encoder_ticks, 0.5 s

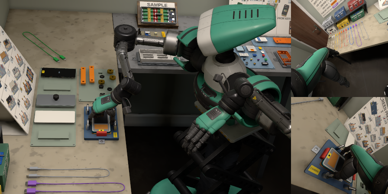R joints 103 39 -94 112 53 -99 90, 527 -139 23, -8 -17 -98, 92 -38 -1, 47, tips 15 5 125, 15 89 126, 6 45 63, -10 42 56, -22 42 51. L joints 116 91 -61 127 95 -94 36, 399 327 257, 0 -1 -100, -100 1 0, 96, tips 15 12 123, 21 -106 124, 4 -106 125, -13 -107 122, -28 -104 102. Torso joints 174. Base. Camera 1198 1230 1247, -44 -69 -58, -88 47 10
3218,2495,977,3325,2652,922,3071,47,15,5,125,15,89,126,6,45,63,-10,42,56,-22,42,51,3372,3085,1358,3491,3128,975,2459,96,15,12,123,21,-106,124,4,-106,125,-13,-107,122,-28,-104,102,174,0,0,2048

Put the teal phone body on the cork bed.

3219,2495,978,3326,2651,922,3070,51,15,2,125,15,92,126,6,44,63,-10,43,56,-22,42,51,3373,3085,1358,3491,3128,975,2459,96,15,12,123,21,-106,124,4,-106,125,-13,-107,122,-28,-104,102,174,0,0,2048
